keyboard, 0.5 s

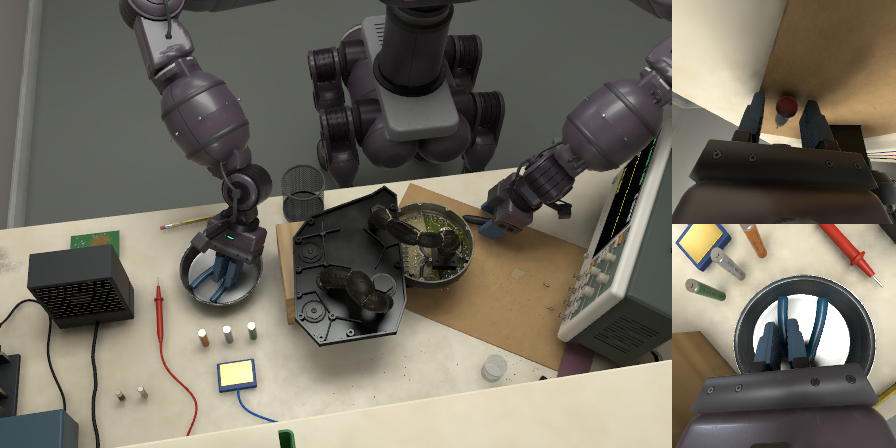R -163 1099 566, -24 79 -56, -92 0 40, 13. L 335 1116 703, -36 93 8, -22 -1 -97, 45. Camera 1138, 3 85 52, 100 -3 0

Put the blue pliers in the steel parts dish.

R> z15 L> x39
